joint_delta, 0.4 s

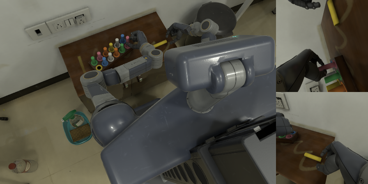R joints 34 11 -4 91 42 -81 -20, 474 -259 452, -2 50 -87, 100 3 0, 17, tips 15 24 125, 15 69 126, 7 43 74, -10 40 66, -21 39 60. L joints -3 50 -93 75 -15 -82 29, 533 -41 484, 61 61 -51, -71 71 0, 6, tips 15 -32 124, 16 -60 125, 6 -45 63, -10 -42 57, -22 -41 52. Torso joints 222. Base. Camera -32 219 1479, 28 -17 -95, -43 -90 4

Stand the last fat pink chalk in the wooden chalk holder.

Rt500500500i500500500m500500500r500500500l500500500 L498493497490493506508494t501493498i501506498m500500500r500501501l500500500
